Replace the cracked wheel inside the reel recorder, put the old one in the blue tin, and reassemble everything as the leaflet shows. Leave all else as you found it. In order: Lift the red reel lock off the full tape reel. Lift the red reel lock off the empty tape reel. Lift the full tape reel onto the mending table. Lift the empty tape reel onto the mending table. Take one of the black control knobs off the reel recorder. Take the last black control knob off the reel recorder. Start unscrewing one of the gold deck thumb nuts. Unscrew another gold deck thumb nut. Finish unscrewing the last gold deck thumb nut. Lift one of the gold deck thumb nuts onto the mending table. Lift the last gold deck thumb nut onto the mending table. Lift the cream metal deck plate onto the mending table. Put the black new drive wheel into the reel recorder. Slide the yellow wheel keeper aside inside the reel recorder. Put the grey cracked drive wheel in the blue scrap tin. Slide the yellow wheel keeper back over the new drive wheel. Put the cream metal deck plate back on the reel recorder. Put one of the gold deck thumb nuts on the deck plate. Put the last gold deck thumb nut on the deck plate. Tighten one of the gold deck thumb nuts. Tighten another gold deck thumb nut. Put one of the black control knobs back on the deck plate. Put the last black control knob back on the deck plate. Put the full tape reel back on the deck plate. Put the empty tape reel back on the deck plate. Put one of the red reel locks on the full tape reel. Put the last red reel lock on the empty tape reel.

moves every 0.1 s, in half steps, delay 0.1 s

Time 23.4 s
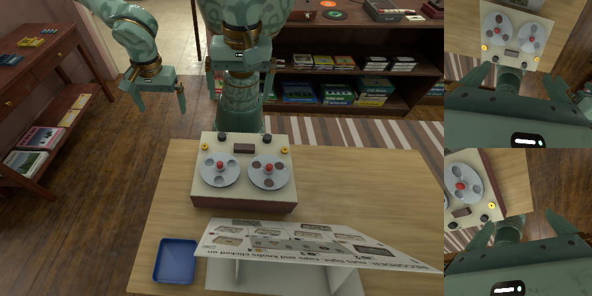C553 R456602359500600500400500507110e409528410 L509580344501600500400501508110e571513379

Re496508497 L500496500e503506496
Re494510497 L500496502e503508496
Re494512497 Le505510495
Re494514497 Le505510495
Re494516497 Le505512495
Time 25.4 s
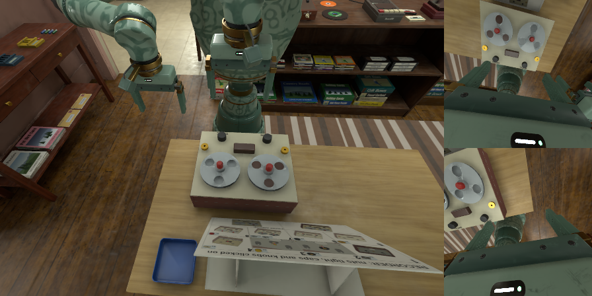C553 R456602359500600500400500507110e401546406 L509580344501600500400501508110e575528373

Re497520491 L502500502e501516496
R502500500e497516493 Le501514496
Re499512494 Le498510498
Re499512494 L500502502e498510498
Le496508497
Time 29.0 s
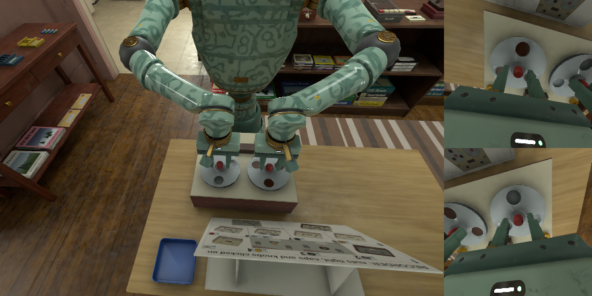C553 R497635333500600500400500507038e442572381 L534636330500600500400500507038e593569371

hold
R500498500500500500470 L500498502500500500470
hold
L500498500
hold
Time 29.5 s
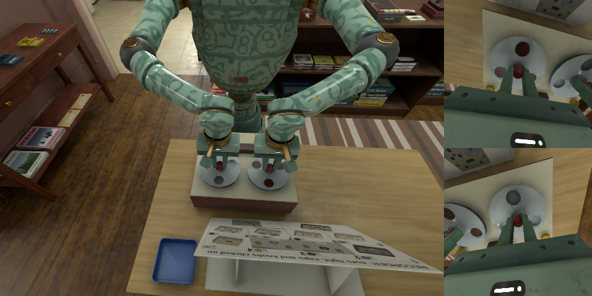C553 R497635333500600500400500507019e443572381 L534636330500600500400500507019e593569371

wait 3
R502498502
hold
hold
R502486502 L500490500
R499476504 L502480500
R490466509 L510464504
R475466514 L523464508
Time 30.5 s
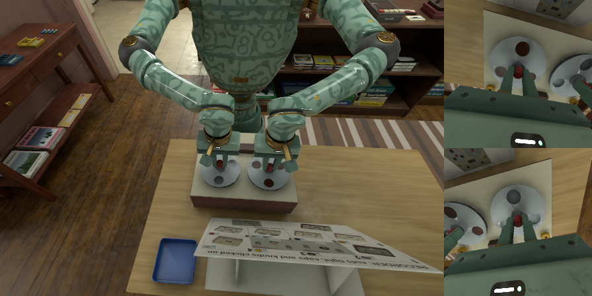C553 R496632333500600500400500506019e441570381 L534633330500600500400500507019e594566371

R445480525 L552476519
R420496539 L579492527500500500500
R409508548 L596508534
R407520549 L600518535
R411536546 L596534534
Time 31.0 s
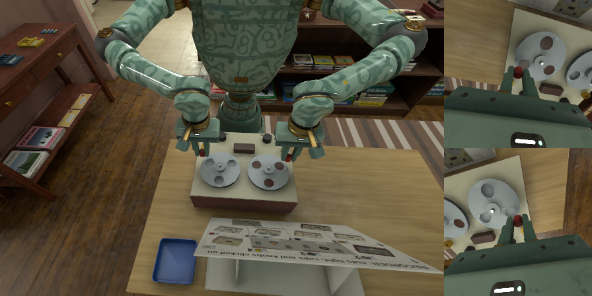C553 R478630342500600499400500507019e419569389 L552631336499600499400499507019e615565378

R416550541 L590548531
R432570533 L575568525
R451586524 L554586519
R473598514 L531598511
R487600504 L513602504
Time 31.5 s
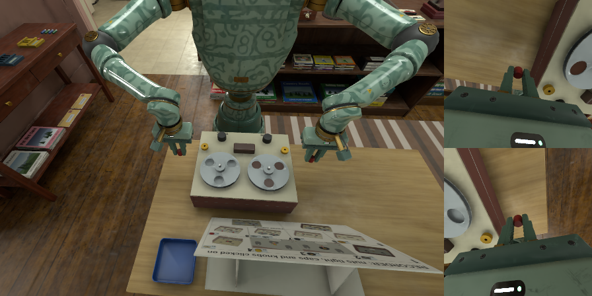C553 R461645350500600500400500507019e408577399 L571646343499600501400499507019e626572387

R496588501 L504592501
R500572500 L500574500
R502546500 L498548500
R502524500 L498526500
hold
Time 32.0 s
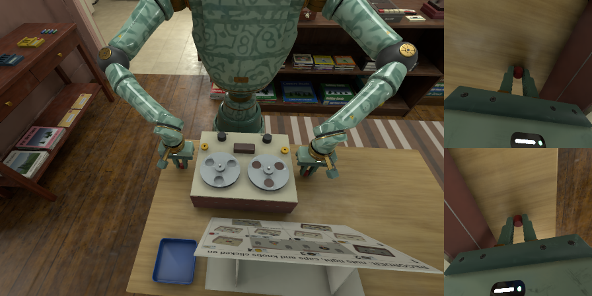C553 R460667351500600500400500507019e412588401 L573668343500600501400500507019e622583388

hold
L500504502
hold
L500500500
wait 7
R500502500500500500519 L500500500500500500519
hold
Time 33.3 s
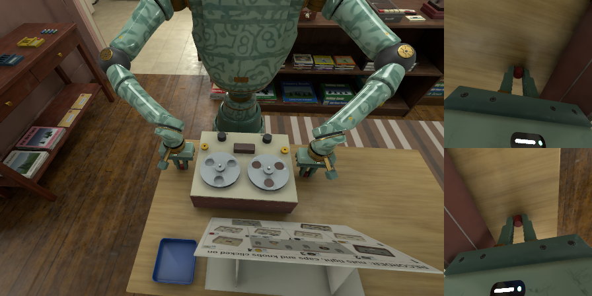C553 R460668351500600500400500507021e413588401 L573669343500600500400500507024e622584388

hold
R500484502 L500486502
R500464502 L499466504
R502438500 L496440501
R506416499500500500512 L492416499500500500512
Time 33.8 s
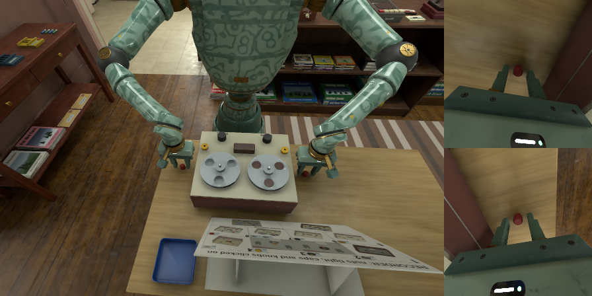C553 R460663351500600500400500507038e410585401 L573664343500600500400500507038e624580388

R517406493 L483406495
R531406485 L469408491
R546416477 L452416486
R562428470 L435428479
R575442464 L423442475
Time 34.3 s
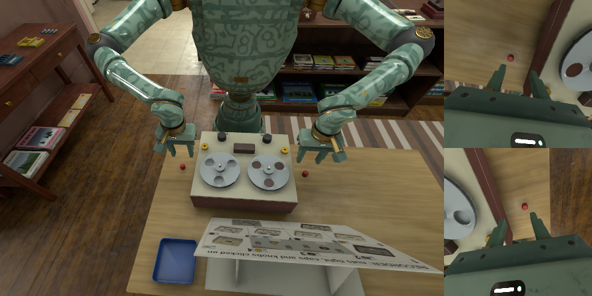C553 R468639347500600499400500507050e415573393 L564640340499600500400499507050e620570382

R582456461 L413456473
R586470460 L410470471
R588480458 L408480470
R577488464 L419488474
R557494473 L438494482
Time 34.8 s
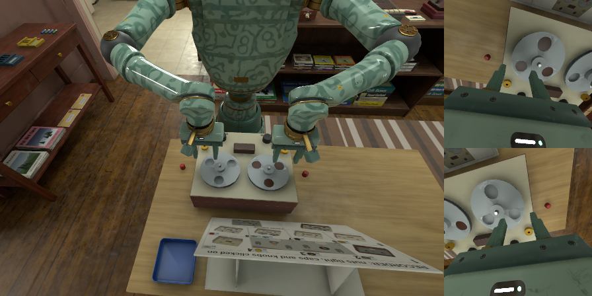C553 R491630336500600500400500507050e437569382 L540631332500600501400500507050e598566372

R533496483 L463496490
R513498494
L498500500
hold
hold
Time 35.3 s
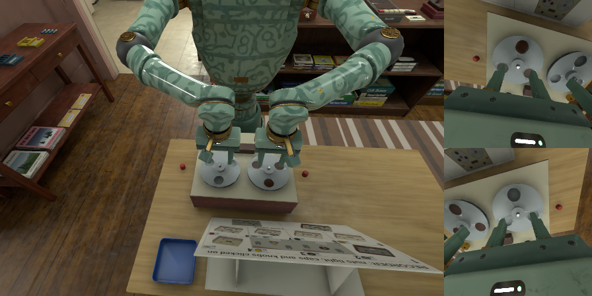C553 R497629333500600500400500507050e442569380 L534631330500600500400500507050e593566370

hold
R500514500 L502514502
R500530500 L502528502
R500538502 L500536500
R500534502 L500534500
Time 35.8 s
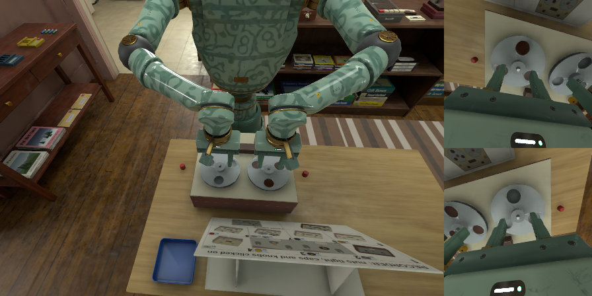C553 R497635333500600500400500507050e442572381 L534636330500600500400500507050e593569371

R500524500 L500524502
R502512500 L500512502
R500504502 L500504500
R500502502
L500500502
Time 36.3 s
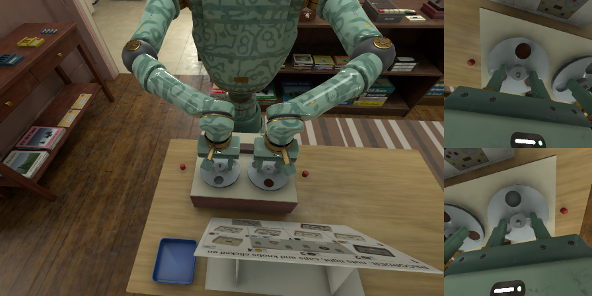C553 R497639333500600500400500507050e443574381 L534640330500600500400500507050e592572371

R500498500500500500467 L500500502500500500467
hold
hold
R500500502
hold
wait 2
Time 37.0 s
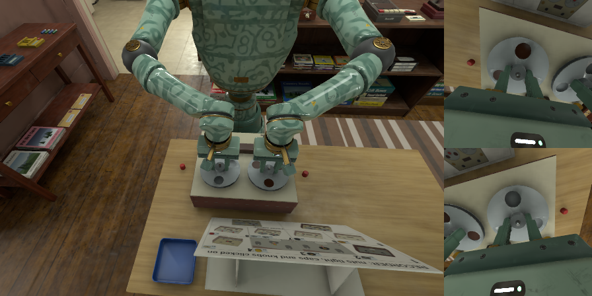C553 R497639333500600500400500507031e443574381 L534640330500600500400500507031e592572371

hold
L500498502
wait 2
R500484502 L500484502
R500468502 L500468502
R502452500 L500450502
R498444502 L504442501
R478452500 L523450498
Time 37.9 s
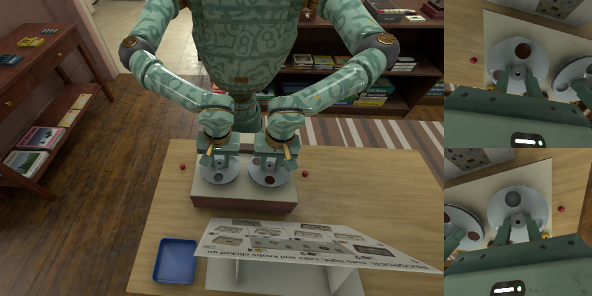C553 R497631333500600500400500507031e441569380 L534632330500600500400500507031e594566371

R456468499 L544468493
R428486496 L569486485
R407500497 L590500483
R399512497 L600512482
R401522498 L598522482
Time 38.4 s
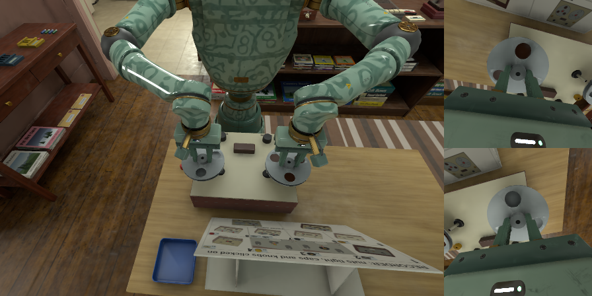C553 R479626332500600500400500507031e426568385 L551627327499600500400499507031e608565375

R407536497 L592536481
R414550496 L584550484
R432568497 L567568487
R452584498 L548584492
R474596500 L527594496
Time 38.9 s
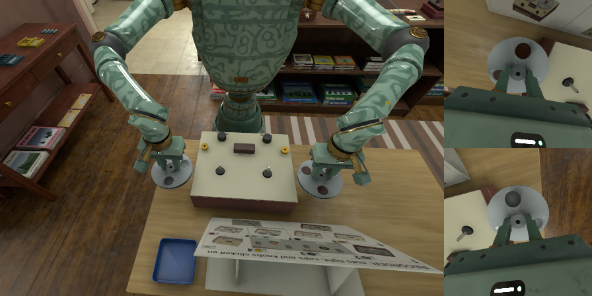C553 R457641331500600500400500507031e418577392 L573642322500600501400500507031e615574380

R490596500 L508596499
R498586500 L500586500
R502568500 L496568501
R502542500 L498542502
R504522503 L498522502
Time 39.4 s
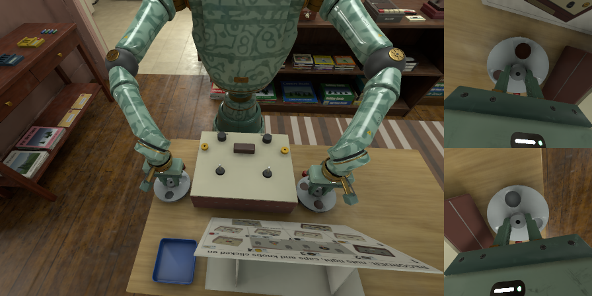C553 R454663330500600500400500507031e423587393 L575664322500600500400500507031e610584381

R502508502
hold
R500500500
L500500500
R500500500500500500519 L500502500500498500519
hold
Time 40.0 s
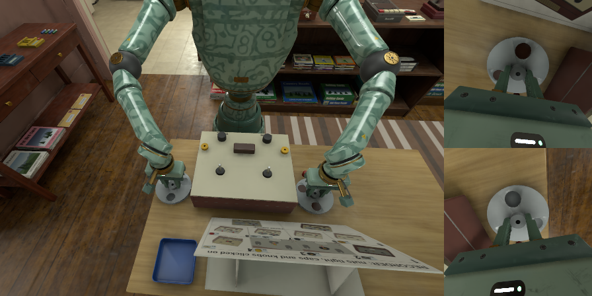C553 R454665330500600500400500507031e424588393 L575666322500600500400500507032e609585381

L500500500500500500500
hold
R502496502 L500494502
R502478502 L500478502
R502456502 L500456502
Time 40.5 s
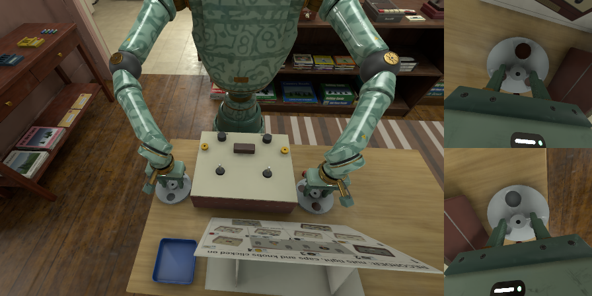C553 R454664331500600500400500507050e423587393 L575664322500600500400500507050e610584381

R507430505500500500497 L495430507500500500497e525460496
R514414512 L487414516e531450497
R528414527 L475414530
R544422540 L462422544
R557436548 L450436557
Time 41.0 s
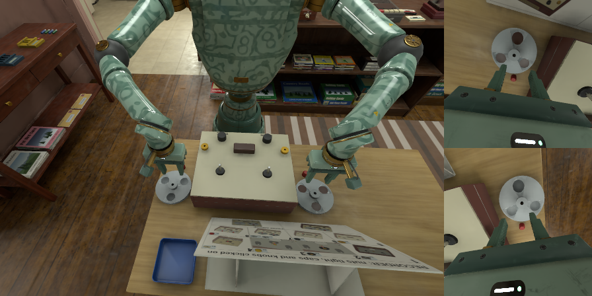C553 R461643336500600499400500506047e416577393 L570644328500600499400500507047e617573381

R566450556 L443450563
R573466561 L438464571
R577476563 L435474572
R577484563 L433484574
R577490563 L431490576500502500500
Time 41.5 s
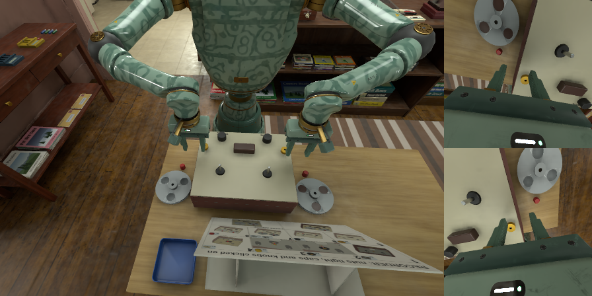C553 R480634352500600499400500506047e418572390 L553635346500600500400500506047e617568379

R578496566 L431496576
R575498563 L435498572
R559500550 L450498557
R541500533 L465500541
R521500518 L480500521
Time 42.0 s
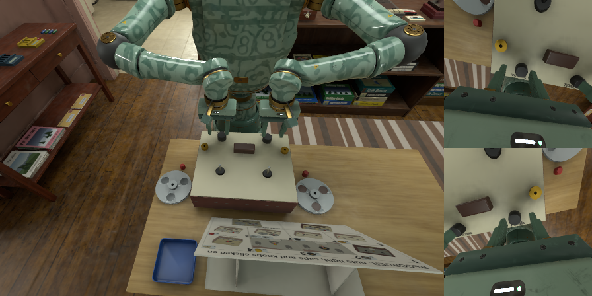C553 R497634366500600500400500507047e427571385 L538634363500600499400500507047e609567375

R507498507 L493500507
hold
hold
R500514500 L500514502
R500530500 L500528502
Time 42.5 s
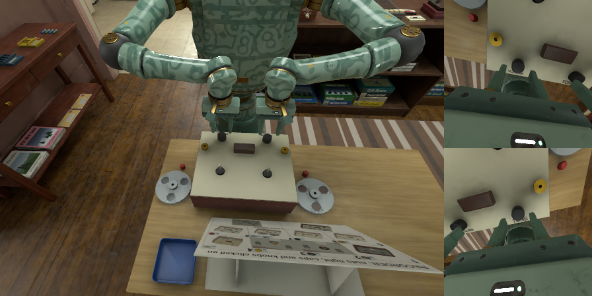C553 R498635367500600500400500507047e428572385 L537635364500600500400500507047e608568375

R500536498 L500536502
R500534500 L500534502
R500524502 L500524502
R498512500 L500512500
R500506500 L500504500
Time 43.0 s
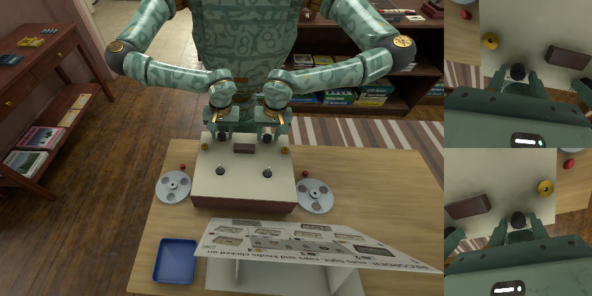C553 R498642366500600500400500506047e428577386 L537643364500600500400500507047e607573376

hold
L500500502
R500498502500502500470 L500500502500498500469
hold
L500498500500500500500
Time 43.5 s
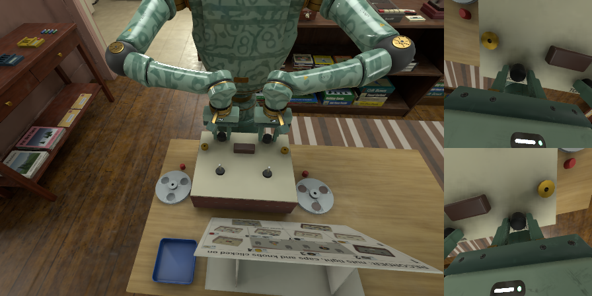C553 R498642366500600500400500507031e428577386 L537643364500600500400500506031e607573376

hold
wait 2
R500488500 L500486500
R498476502 L502474500
R487462506 L514464502
R470464509 L532466505
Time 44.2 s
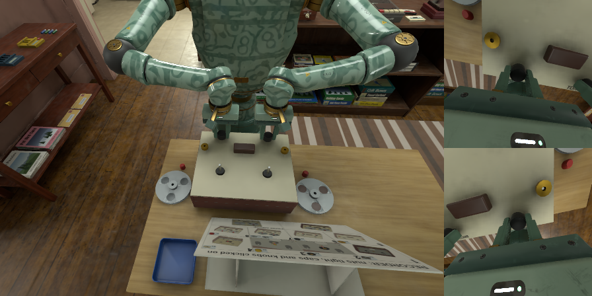C553 R496638367500600500400500507031e427574386 L538639364500600500400500507031e609570376

R440480516 L563480509
R413496526 L591498513
R399510532 L603512515
R397524532 L605522515
R406544527 L597542514
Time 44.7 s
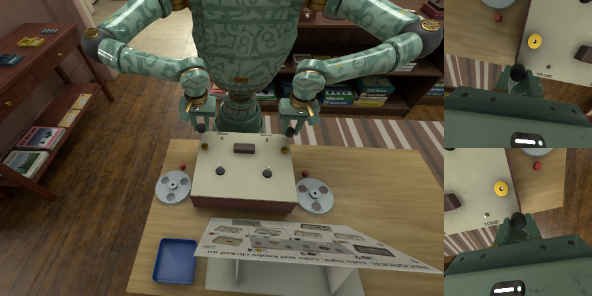C553 R474638373500600500400500507031e406572399 L562639367499600500400499507031e630568389

R421564523 L582564510
R447584515 L556584505
R472596510 L530596503
R487592504 L512594502
R496578499 L502580500
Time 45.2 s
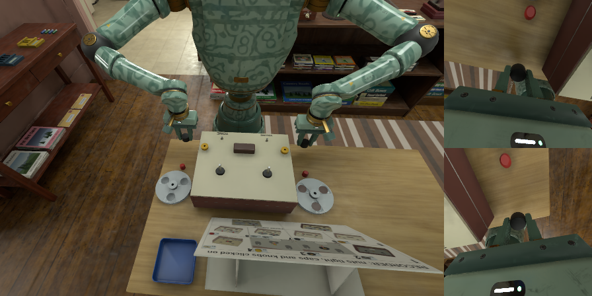C553 R461660377500600501400500507031e401583410 L575661369500600501400500507031e635578397

R502552500 L498552500
R502528500 L498526500
L498508500
R500502500
hold
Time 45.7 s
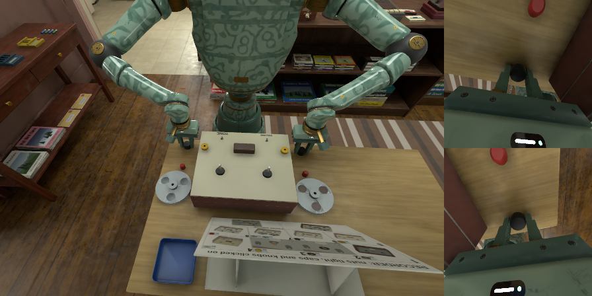C553 R461668377500600500400500507031e402587410 L575668369500600500400500507031e634582397

hold
R500500500 L500500500
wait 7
R500500500500500500517 L500500500500500500517
hold
hold
hold
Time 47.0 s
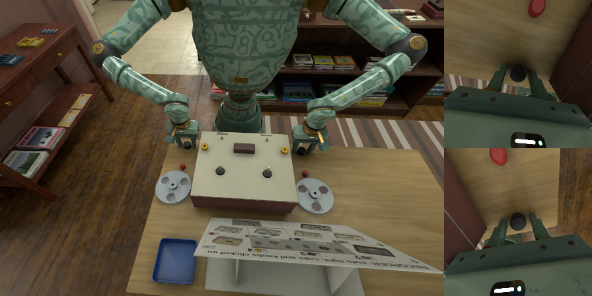C553 R461668377500600500400500507048e402587410 L575669369500600500400500507048e634582397

R500494502 L500494502
R500478502 L500478502
R502456500 L498456502
R504430499 L496430499
R509412493500500500492 L491412494500500500492
R519408483 L480408487
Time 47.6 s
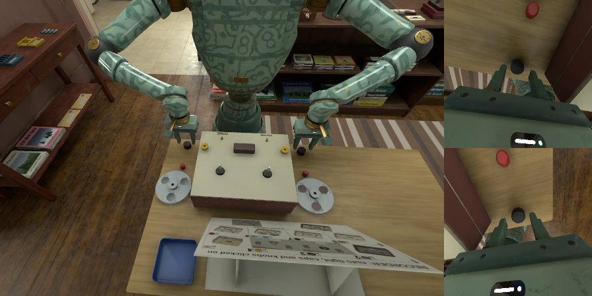C553 R462656376500600500400500507048e400580409 L574657368500600500400500507048e636575397

R529412470 L467414478
R543426459 L451426465
R555440448 L439440455
R563458439 L429458450
R563474439 L428472447
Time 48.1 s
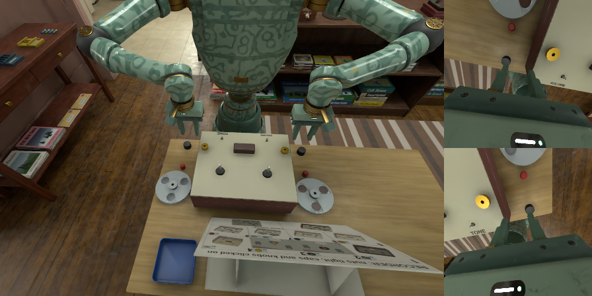C553 R473636366500600500400500507040e410571396 L562637359500600500400500507040e626568385

R553486452 L440486458
R536494465 L460494473
R519498483 L480496487
hold
hold
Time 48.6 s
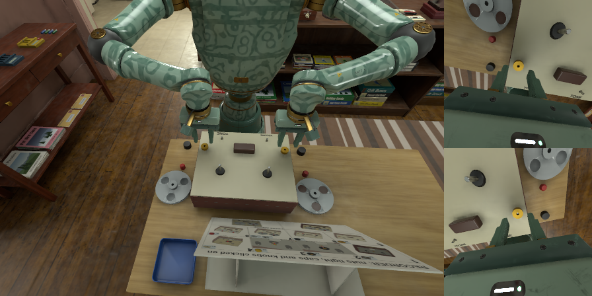C553 R483634356500600501400500507040e419570389 L550634351500600500400500507040e616567379

hold
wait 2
L502500500
hold
hold
R500504500 L500502502
